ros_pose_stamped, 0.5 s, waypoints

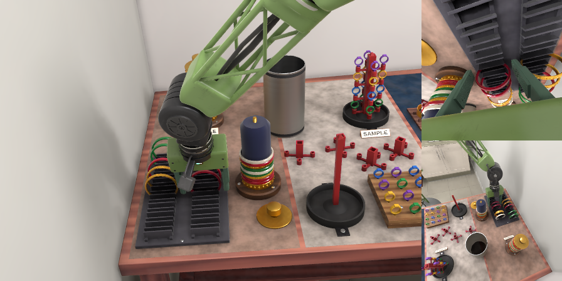R 989 60 892, 17 -21 -96, 78 63 0, 79. Base. Camera 464 584 1515, 56 -60 -57, -77 -63 -10
pose: {position: {x: 0.9889, y: 0.0602, z: 0.8922}, orientation: {x: 0.425, y: 0.895, z: -0.061, w: 0.123}}
gripper: {position: 0.0795}
base: {forward: 0.0000, left: 0.0000, turn_left: 0.000}

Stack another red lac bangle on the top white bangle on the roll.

pose: {position: {x: 0.9889, y: 0.0601, z: 0.8953}, orientation: {x: 0.425, y: 0.895, z: -0.061, w: 0.123}}
gripper: {position: 0.0655}
base: {forward: 0.0001, left: 0.0001, turn_left: 0.000}
